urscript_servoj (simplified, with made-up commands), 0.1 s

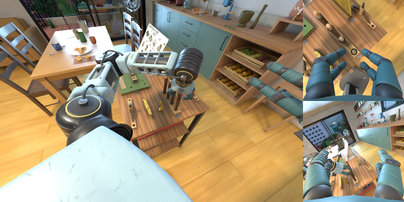R joints 40 25 -23 139 50 -63 128, 440 4 386, 58 81 -7, 73 -56 -38, 112, tips 19 -66 131, 19 66 131, -19 66 131, -19 -66 131. L joints 77 60 -65 133 -112 106 1, 433 233 182, 38 19 -91, 45 -89 -1, 34, tips 19 25 131, 19 -25 131, -19 -25 131, -19 25 132. Torso joints 644. Base. Head 49 50. Camera 103 59 540, 42 49 -77, 76 -65 0
right: servoj([0.6912, 0.4423, -0.4032, 2.4311, 0.8683, -1.1070, 2.2416])
right: rq_move(0)
right: set_thumb([0.019, -0.066, 0.131])
right: set_index([0.019, 0.066, 0.131])
right: set_middle([-0.019, 0.066, 0.131])
right: set_ring([-0.019, -0.066, 0.131])
left: servoj([1.3352, 1.0457, -1.1414, 2.3146, -1.9585, 1.8580, 0.0208])
left: rq_move(178)
left: set_thumb([0.019, 0.025, 0.131])
left: set_index([0.019, -0.025, 0.131])
left: set_middle([-0.019, -0.025, 0.131])
left: set_ring([-0.019, 0.025, 0.132])
set_torso([0.644])
set_base([0.000, 0.000, 0.0000])
set_head([0.8608, 0.8738])

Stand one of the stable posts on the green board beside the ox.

left: servoj([1.3290, 1.0455, -1.1450, 2.3169, -1.9648, 1.8505, 0.0246])
left: set_thumb([0.019, 0.025, 0.132])
left: set_index([0.019, -0.025, 0.132])
set_base([0.000, 0.000, 0.0001])
